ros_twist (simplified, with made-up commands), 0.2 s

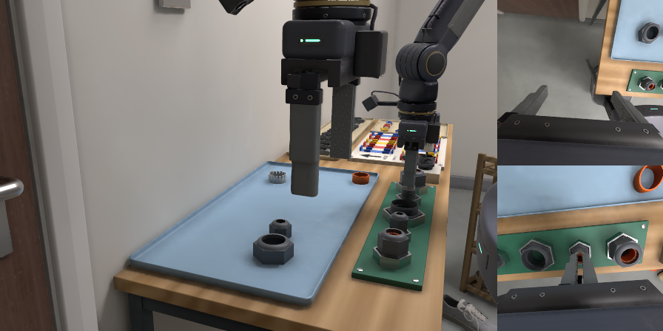R 304 -106 883, 0 1 -100, 0 -100 -1, 8. L 341 413 1050, 0 0 -100, 0 -100 0, 110. Base. Camera 240 806 1164, 39 -88 -28, -91 -41 -1

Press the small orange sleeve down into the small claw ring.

right_twist: {linear: {x: 0.044, y: -0.006, z: 0.066}, angular: {x: 0.00, y: 0.00, z: 0.00}}
right_gripper: {position: 0.009}
left_twist: {linear: {x: 0.000, y: 0.000, z: 0.000}, angular: {x: 0.00, y: 0.00, z: 0.00}}
left_gripper: {position: 0.110}
cmd_vel: {linear: {x: 0.000, y: 0.000}, angular: {z: 0.00}}
